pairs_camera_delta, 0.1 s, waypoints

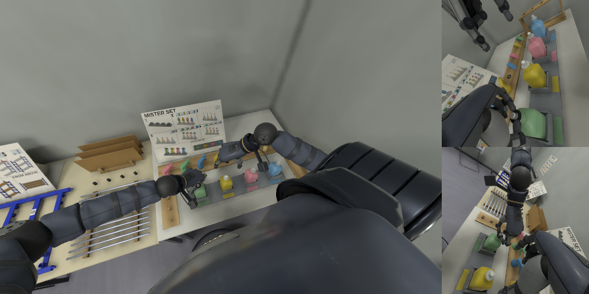R 26 79 635, -5 55 83, -100 0 -6, 55, tips 15 -2 125, 15 92 126, 6 43 74, -10 40 66, -21 39 59. L -103 178 715, 0 55 83, -62 65 -43, 10, tips 17 -29 106, 18 -64 108, 6 -44 66, -10 -41 59, -22 -41 53. Base. Head -31 56. Camera 829, 0 -56 -83

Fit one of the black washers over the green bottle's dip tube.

R: position x=+0 y=+0 z=+0 rotation rx=+0.0 ry=+0.3 rz=+0.4 grip=-11 thumb thumb_x=+0 thumb_y=+9 thumb_z=-5 index index_x=+0 index_y=-9 index_z=-11 middle middle_x=+0 middle_y=+0 middle_z=+0 ring ring_x=+0 ring_y=+0 ring_z=+0 little little_x=+0 little_y=+0 little_z=+0 | L: position x=+0 y=-8 z=-12 rotation rx=-0.2 ry=-0.5 rz=-0.6 grip=+5 thumb thumb_x=+0 thumb_y=+4 thumb_z=+0 index index_x=+0 index_y=-4 index_z=+0 middle middle_x=+0 middle_y=+1 middle_z=+1 ring ring_x=+0 ring_y=+0 ring_z=+1 little little_x=+1 little_y=+1 little_z=+1 | base forward=+0 left=+0 turn_left=+0.0 | head pan=+0.6 tilt=-0.2
